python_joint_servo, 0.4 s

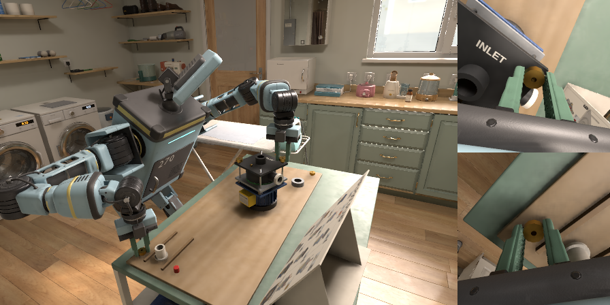R joints 134 96 -106 135 87 -89 69, 324 -413 27, 0 0 -100, 49 87 0, 24. L joints 147 5 -110 57 121 -91 142, 601 46 205, 0 1 -100, 100 8 0, 25. Torso joints 361. Base. Camera 931 -845 633, -49 78 -39, 86 52 -5
right.servo_j([2.334, 1.674, -1.852, 2.361, 1.522, -1.556, 1.200])
right.gripper.move(0.024)
left.servo_j([2.570, 0.089, -1.926, 1.000, 2.119, -1.593, 2.483])
left.gripper.move(0.025)
torso.move(0.361)
base.move(0.000, 0.000, 0.000)

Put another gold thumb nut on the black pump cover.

right.servo_j([2.353, 1.673, -1.867, 2.360, 1.523, -1.559, 1.200])
right.gripper.move(0.011)
left.servo_j([2.524, 0.097, -1.835, 0.989, 2.032, -1.642, 1.571])
left.gripper.move(0.011)
